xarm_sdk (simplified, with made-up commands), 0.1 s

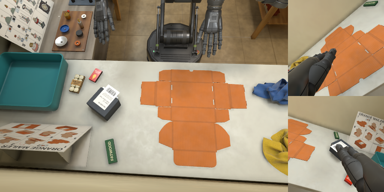R 454 -374 965, 12 33 -94, 99 -16 7, 29, tips 56 104 74, 27 143 97, 5 153 102, -17 141 102, -40 122 86. L 497 57 955, 0 0 -100, -100 0 0, 29, tips 55 -104 74, 27 -143 98, 5 -153 102, -17 -145 97, -40 -123 85. Base. Camera 1103 -159 1709, -37 -6 -93, -6 100 -4
right.set_servo_cartesian([453.9, -374.3, 965.4, 175.9, -20.3, 82.4])
right.set_gripper_position(258)
right.move_thumb(55.6, 104.1, 74.0)
right.move_index(26.6, 143.3, 96.8)
right.move_middle(4.7, 153.0, 102.3)
right.move_ring(-17.0, 141.4, 101.9)
right.move_little(-40.0, 122.5, 85.5)
left.set_servo_cartesian([497.1, 56.8, 954.5, 179.8, 0.1, -90.0])
left.set_gripper_position(259)
left.move_thumb(55.3, -103.7, 74.2)
left.move_index(26.8, -142.6, 98.3)
left.move_middle(4.6, -153.2, 102.0)
left.move_ring(-17.3, -144.7, 97.1)
left.move_little(-40.0, -122.5, 85.5)
base.move(0.0, 0.0, 0.0)

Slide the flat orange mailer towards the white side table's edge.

right.set_servo_cartesian([490.8, -372.2, 934.4, 176.7, -25.3, 83.6])
right.set_gripper_position(262)
right.move_index(26.2, 143.6, 96.6)
right.move_middle(4.8, 153.2, 102.2)
right.move_ring(-17.2, 144.6, 97.8)
right.move_little(-40.1, 122.5, 85.5)
left.set_servo_cartesian([497.3, 57.0, 954.8, 179.8, 0.1, -90.0])
left.set_gripper_position(262)
left.move_thumb(55.0, -103.8, 74.3)
left.move_index(26.8, -144.6, 96.3)
left.move_middle(4.8, -153.2, 101.9)
left.move_ring(-17.1, -145.1, 97.5)
left.move_little(-40.1, -122.5, 85.4)
